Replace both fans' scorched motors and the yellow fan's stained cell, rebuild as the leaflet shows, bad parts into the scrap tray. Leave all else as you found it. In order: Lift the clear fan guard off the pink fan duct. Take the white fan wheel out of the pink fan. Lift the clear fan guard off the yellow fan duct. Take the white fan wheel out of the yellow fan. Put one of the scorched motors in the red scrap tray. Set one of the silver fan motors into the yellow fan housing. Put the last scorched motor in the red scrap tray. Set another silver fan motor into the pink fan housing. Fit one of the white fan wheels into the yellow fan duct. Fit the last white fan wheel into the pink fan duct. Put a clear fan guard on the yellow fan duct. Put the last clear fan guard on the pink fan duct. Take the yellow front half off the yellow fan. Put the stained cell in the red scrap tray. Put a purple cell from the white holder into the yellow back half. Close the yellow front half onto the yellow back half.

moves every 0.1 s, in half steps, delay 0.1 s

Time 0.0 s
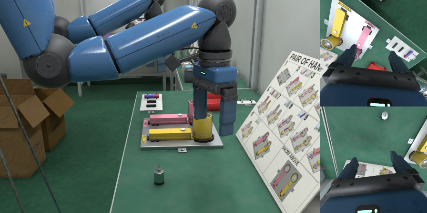C518 R526559406500600500462500592094e450519389 L494549511500600500462500592094e420515492

hold
R500494500 L500494500
R500480500e500482500 L500480500e500482500
R500464500e500464500 L500464500e500464500
R500460500e500456500 L500460500e500456500
R497468500e497464500 L499468498e499464498
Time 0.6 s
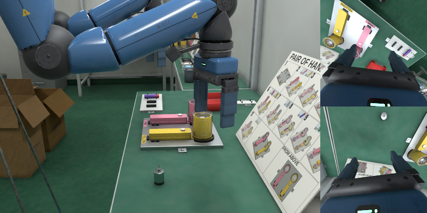C518 R526554406500600500462500592094e450516389 L494543511500600500462500592094e420511492

R497482500e497480500 L499482498e499480498
R500494500
hold
hold
hold
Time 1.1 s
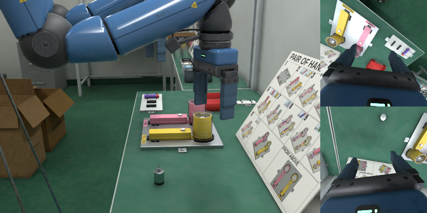C518 R526550406500600500462500592094e450511389 L494540510500600500462500592094e420506492

hold
B501502497
B503508489
B506515478
B509522468
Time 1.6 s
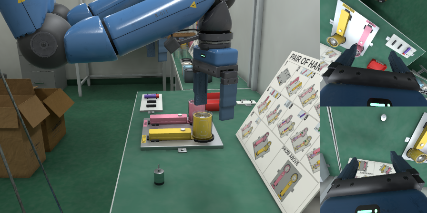C518 R526550404500600500464500593094e450511390 L496540510500600500464500593094e421506493

B512528460
B514534451
B516539443
B519543436
R500500500 B521546431
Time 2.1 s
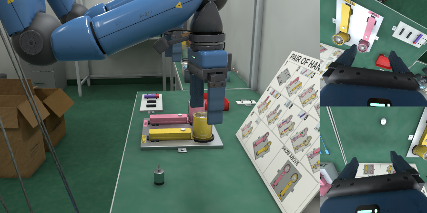C518 R520550399500600500482500598094e443511397 L510540508500600500481500598094e432506504

B523549427
B523551424
B524553422
L501500502 B524553421
B524552422
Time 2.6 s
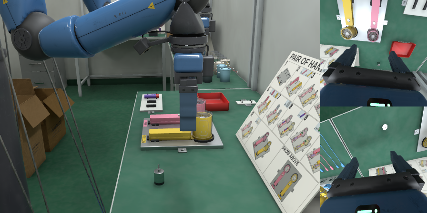C518 R509550392500600500513500599094e435511415 L534540498500600500513500599094e461506519

B524550424
B522548427
B520545432
B518542438
B516537445
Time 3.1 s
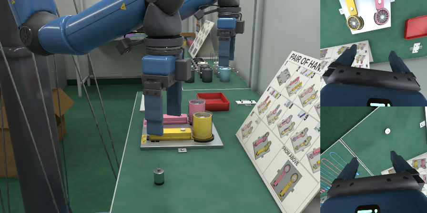C518 R499550388500600500540500592094e434511430 L551540484500600500540500592094e487506524

B514532453
B511526462
B508520471
B505513480
B502506491
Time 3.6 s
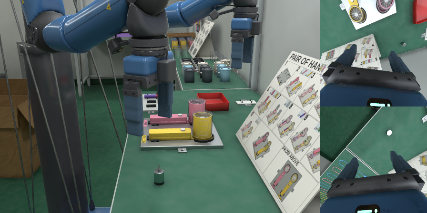C518 R494550387500600500551500586094e434511437 L558540476500600500551500586094e498506523

hold
hold
hold
hold
hold
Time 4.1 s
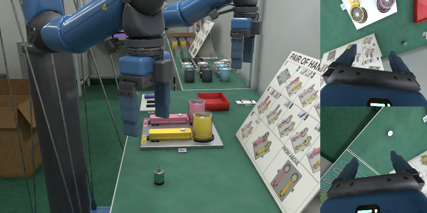C518 R492550387500600500552500585094e434511438 L558540475500600500552500585094e500506523

R505508526496486495460 L488516514500508500484
R507516555496472491460 L471530527500514500500
R508522582496468488460 L455542540500518500500
R509524597496468488500 L447548546500518500500
R509526604496468488460 L444554548500518500500
